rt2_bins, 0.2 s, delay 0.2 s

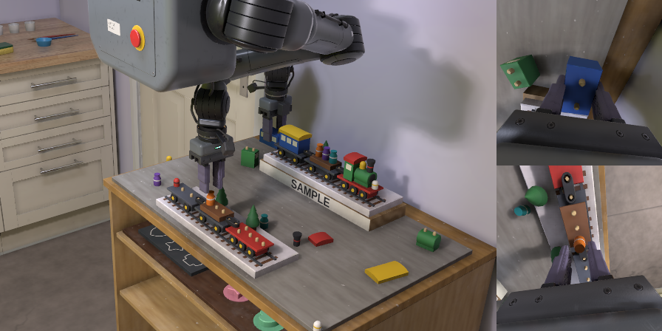R 141 26 135, 0 0 -100, -100 0 0, 29. L 554 272 82, 0 0 -100, 100 6 0, 44. Base. Camera -706 -1137 871, 58 70 -43, 78 -62 4

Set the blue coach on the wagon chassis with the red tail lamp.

0 142 120 127 128 128 104 159 91 115 146 129 128 127 158 128 128 128
